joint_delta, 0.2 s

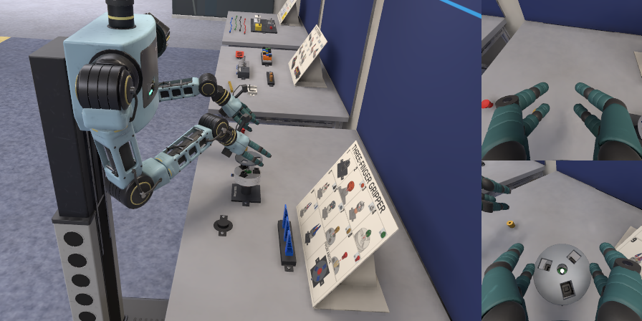R joints 0 -6 -51 103 -8 -58 95, 398 165 163, 54 54 -65, 71 -70 0, 110, tips 19 -63 131, 19 63 131, -19 52 134, -19 -51 134. L joints -36 15 23 132 21 -52 96, 400 393 166, 73 14 -67, 19 -98 1, 37, tips 19 27 131, 19 -27 131, -19 -27 131, -19 27 131. Torso joints 873. Base. Camera 341 -1059 837, 2 87 -50, 100 1 6

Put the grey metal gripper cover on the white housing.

R499502500500501502500500i500500500m500485502r500514502 L500500500500500500500499i500500500m500500500r500500500 B500500500
